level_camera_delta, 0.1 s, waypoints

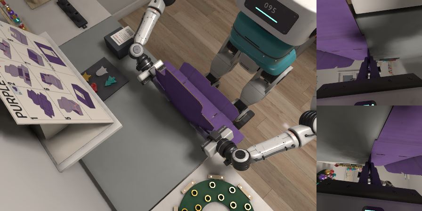R 51 926 462, 60 47 -65, 76 -7 65, 8. L 154 926 337, -53 47 71, -78 7 -62, 8. Base. Camera 1767, 0 91 41, 100 0 0

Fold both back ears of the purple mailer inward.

R499501500501502501504 L500500500499499499498 B500500500
